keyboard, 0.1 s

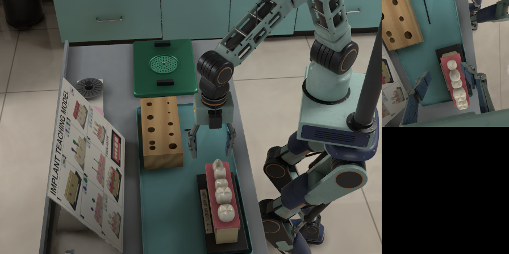R 52 1147 1054, -1 100 -1, 99 1 10, 80. Camera 1318, 0 71 71, 100 0 0

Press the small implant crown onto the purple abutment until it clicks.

> a11 r10 w17
